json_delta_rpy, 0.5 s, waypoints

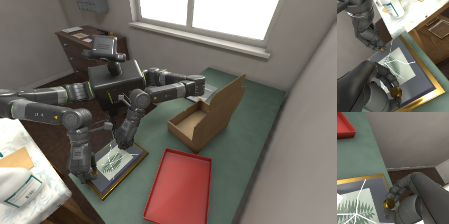R 572 -197 34, -1 0 -100, 95 -32 -1, 17, tips 16 30 124, 24 61 125, 6 62 125, -9 40 63, -21 39 56. L 485 -45 32, -1 1 -100, -52 86 1, 17, tips 14 -29 124, 24 -61 125, 6 -61 125, -10 -40 63, -21 -39 56. Base. Camera 936 -30 605, -68 28 -68, 39 92 -1

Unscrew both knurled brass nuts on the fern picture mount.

{"right": {"position": {"x": 0.7, "y": -1.5, "z": 0.7}, "rotation": {"roll": 0.2, "pitch": -0.4, "yaw": 56.1}, "grip": 0.02, "thumb": {"thumb_x": 0.7, "thumb_y": 16.6, "thumb_z": -4.8}, "index": {"index_x": -2.1, "index_y": -9.6, "index_z": -2.8}, "middle": {"middle_x": -0.1, "middle_y": -5.9, "middle_z": -2.6}, "ring": {"ring_x": -0.9, "ring_y": -0.1, "ring_z": -5.4}, "little": {"little_x": -0.2, "little_y": 1.3, "little_z": -3.9}}, "left": {"position": {"x": -0.1, "y": -0.3, "z": 0.3}, "rotation": {"roll": 0.1, "pitch": -0.3, "yaw": 56.3}, "grip": 0.03, "thumb": {"thumb_x": 2.0, "thumb_y": -15.9, "thumb_z": -3.9}, "index": {"index_x": -1.1, "index_y": 7.8, "index_z": -2.7}, "middle": {"middle_x": 0.1, "middle_y": 10.9, "middle_z": -4.0}, "ring": {"ring_x": 0.1, "ring_y": -0.9, "ring_z": -5.5}, "little": {"little_x": -0.4, "little_y": -1.1, "little_z": -4.0}}, "base": {"forward": 0.1, "left": 0.0, "turn_left": 0.0}}
